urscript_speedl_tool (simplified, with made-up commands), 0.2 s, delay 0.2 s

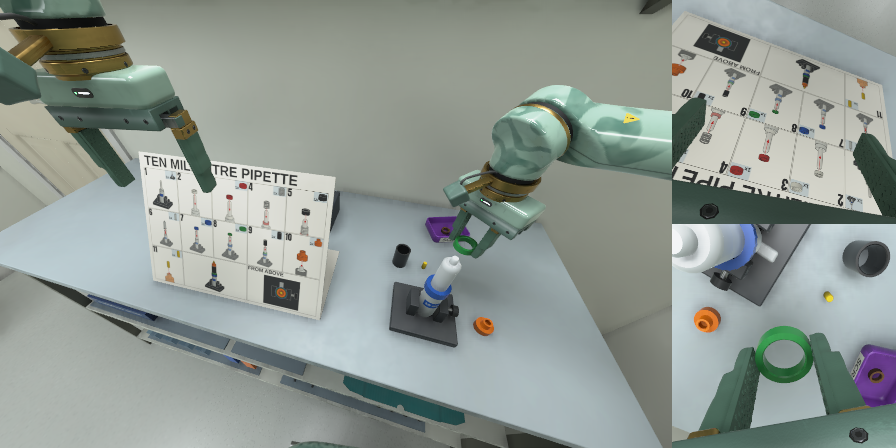R 244 318 273, 1 100 1, -51 -1 86, 39. L -228 165 252, 0 100 0, -99 0 11, 110. Base. Camera 485, 0 70 71, 100 0 0

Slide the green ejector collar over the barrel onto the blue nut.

right: speedl(in_tool([0.136, -0.031, -0.123, 0.00, -0.02, -0.18]), a=5)
right: rq_move(253)
left: speedl(in_tool([0.000, 0.000, 0.000, 0.00, 0.00, 0.00]), a=5)
left: rq_move(0)
set_base([0.000, 0.000, 0.00])
